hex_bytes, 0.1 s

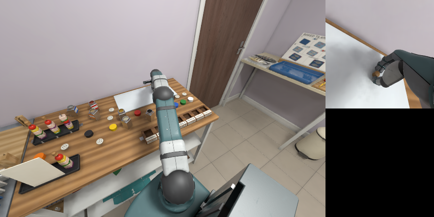R -81 631 892, 0 100 0, -14 0 99, 21, tips 15 29 124, 24 65 125, 6 65 125. Base. Head -42 44. Camera 1521, 0 69 72, 100 0 0

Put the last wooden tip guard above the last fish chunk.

801800808800800800D9A8008008008007F38008007F4800800800800800800
